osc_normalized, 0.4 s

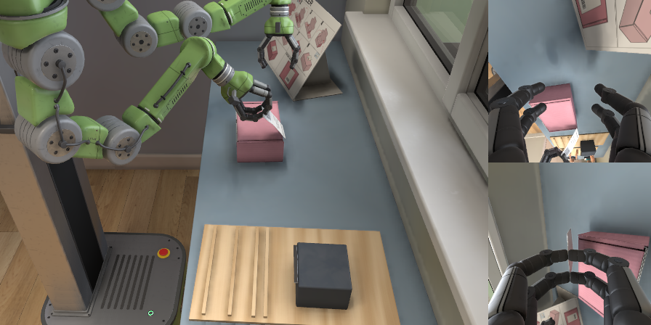R 509 103 903, 70 2 -72, -72 -3 -70, 0, tips 19 -7 130, 18 4 130, -18 6 130, -18 -6 131. L 550 394 901, 1 -31 -95, 99 -11 5, 75, tips 18 46 147, 18 -46 146, -18 -46 146, -18 45 147. Base. Camera 492 -992 1623, -3 77 -64, 100 4 0

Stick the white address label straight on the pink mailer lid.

[-0.083, 0.379, -0.007, -0.002, -0.016, 0.015, 1.00, 0.000, 0.000, 0.000, 0.000, 0.000, 0.000, 0.000, 0.000, 0.000, 0.000, -0.001, -0.007, 0.000, 0.002, -0.001, 0.000, 0.000, 0.000, -0.19, 0.000, 0.000, 0.000, 0.000, 0.000, 0.000, 0.000, 0.000, 0.000, 0.000, 0.000, 0.000, 0.000, 0.000, 0.000]
